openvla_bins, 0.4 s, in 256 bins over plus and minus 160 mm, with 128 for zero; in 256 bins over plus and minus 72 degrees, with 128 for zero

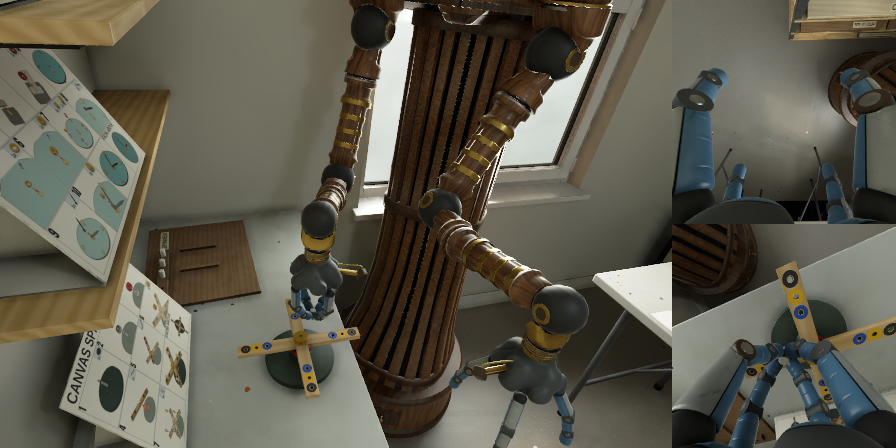R -58 224 1014, -8 83 55, -78 30 -55, 11, tips 0 -14 178, 14 0 178, 0 17 178, -16 0 179. L 352 378 806, -7 83 55, -86 -33 40, 195, tips 0 110 179, 110 0 179, 0 -110 179, -110 0 179. Base. Camera 869, 7 -83 -55

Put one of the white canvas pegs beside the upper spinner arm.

180 142 116 128 128 128 0 128 128 128 128 128 128 128 128 128 128 128 128 128 128 128 128 128 128 255 128 128 128 128 128 128 128 128 128 128 128 128 128 128 128
